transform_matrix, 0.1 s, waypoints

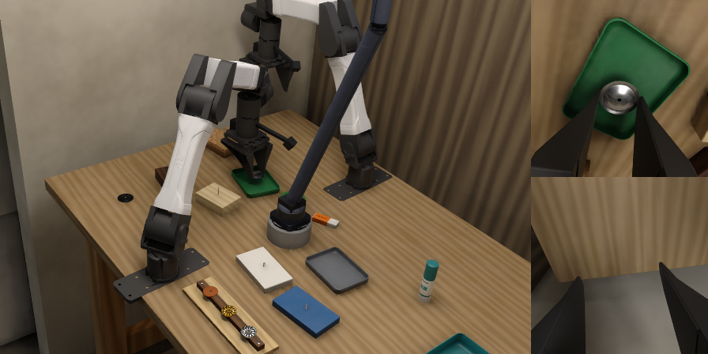R 398 -297 127, 3 -1 -100, 1 100 0, 75. L 208 -78 38, 0 0 -100, -6 100 0, 37. Camera -870 898 946, 62 -58 -54, -65 -76 7
right matrix: -0.999 0.012 0.030 0.398 0.012 1.000 -0.005 -0.297 -0.030 -0.005 -1.000 0.127; gripper: 0.075
left matrix: -0.998 -0.059 0.000 0.208 -0.059 0.998 0.000 -0.078 0.000 0.000 -1.000 0.038; gripper: 0.037

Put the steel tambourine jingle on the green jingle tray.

left matrix: -0.998 -0.061 0.002 0.210 -0.061 0.998 -0.005 -0.075 -0.002 -0.006 -1.000 0.019; gripper: 0.036
